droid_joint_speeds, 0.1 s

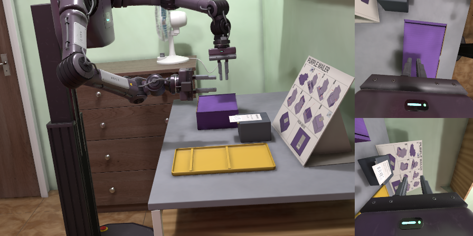R joints 6 50 -61 108 58 -16 -55, 532 -226 212, 100 -1 -5, 5 0 100, 34. L joints 85 13 -97 60 -71 8 47, 580 22 180, 0 -21 -98, -100 2 0, 12. Torso joints 901. Base. Camera 523 -1803 567, -8 95 -29, 99 6 -9

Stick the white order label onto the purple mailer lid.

[0.14, 0.11, -0.16, 0.11, 0.08, -0.12, 0.01, 0.69, 0.18, 0.02, -0.13, 0.11, 0.01, 0.16, 0.13, 0.89, -0.056, 0.000, 0.000, 0.00]
